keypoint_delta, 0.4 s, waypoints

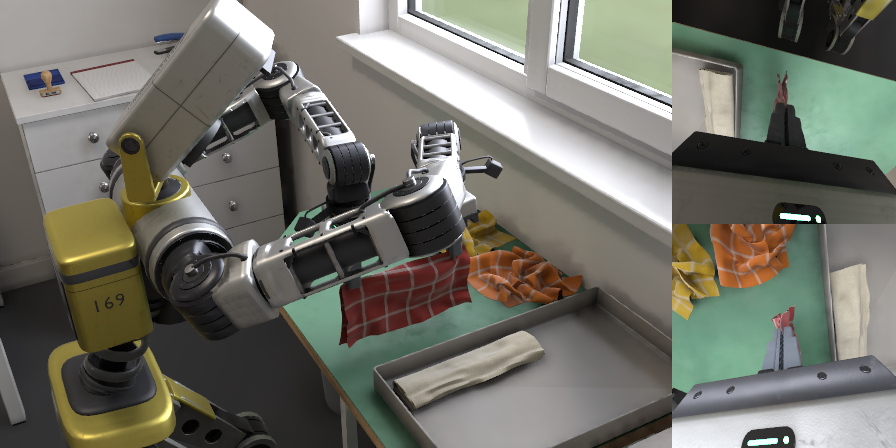R 165 729 1153, 14 99 6, 43 0 -90, 2. L -10 728 1069, 0 100 0, -43 0 90, 2. Base. Camera 875, -3 50 86, 100 5 0

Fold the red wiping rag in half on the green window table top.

R500500500502500496498500504 L500500500502500496498500504 B500500500
